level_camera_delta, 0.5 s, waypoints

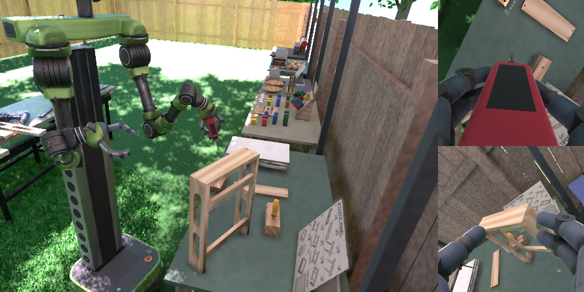R -283 471 900, 98 20 -5, -17 60 -78, 54, tips 0 -36 145, 12 35 146, -12 35 146. L 6 592 1300, 26 96 13, 93 -28 22, 35, tips 0 25 143, 12 -27 146, -12 -26 146. Base. Camera 1867, 3 46 89, 100 -6 0

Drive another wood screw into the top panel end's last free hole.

R500500501500500500501t500500500i500500500m500500500 L524636667492485512485t500460478i500534486m500534486 B500500500
